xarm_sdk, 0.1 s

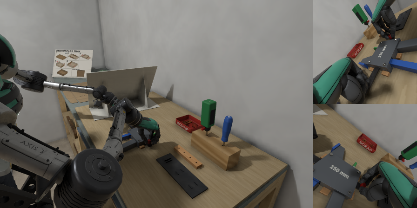R 514 -59 53, 7 4 -100, 100 -1 7, 8, tips 15 35 124, 21 57 126, 4 59 124, -12 53 122, -28 54 109. L 518 132 42, 21 -16 -96, -76 60 -27, 0, tips 21 -44 80, 18 -47 124, 7 -43 74, -10 -40 66, -23 -38 59. Base. Camera 190 -629 508, 49 77 -40, 84 -53 0
right.set_servo_cartesian([513.5, -58.8, 53.2, 176.0, -2.3, 89.4])
right.set_gripper_position(70)
right.move_thumb(14.5, 35.1, 124.3)
right.move_index(20.8, 56.8, 126.0)
right.move_middle(4.4, 59.1, 124.5)
right.move_ring(-12.5, 53.0, 122.0)
right.move_little(-27.9, 54.4, 109.2)
left.set_servo_cartesian([518.2, 132.1, 41.7, -164.5, 0.2, -128.3])
left.set_gripper_position(0)
left.move_thumb(21.3, -43.7, 80.3)
left.move_index(17.5, -46.6, 124.1)
left.move_middle(6.5, -43.3, 74.5)
left.move_ring(-10.3, -40.2, 66.2)
left.move_little(-22.7, -38.4, 59.5)
base.move(0.0, 0.0, 0.0)

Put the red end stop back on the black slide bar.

right.set_servo_cartesian([513.7, -58.7, 51.3, 176.0, -2.3, 89.4])
right.set_gripper_position(0)
right.move_thumb(17.5, 48.1, 120.2)
right.move_index(20.0, 45.0, 121.9)
right.move_middle(4.7, 56.4, 123.5)
right.move_ring(-12.5, 52.9, 122.0)
right.move_little(-27.8, 54.3, 109.2)
left.set_servo_cartesian([518.1, 131.8, 41.4, -164.5, 0.2, -128.3])
left.move_thumb(21.2, -43.7, 80.9)
left.move_index(16.5, -50.1, 125.1)
left.move_middle(6.6, -43.3, 74.4)
left.move_ring(-10.4, -40.2, 65.9)
left.move_little(-22.7, -38.4, 59.4)
base.move(-0.1, 0.1, 0.0)
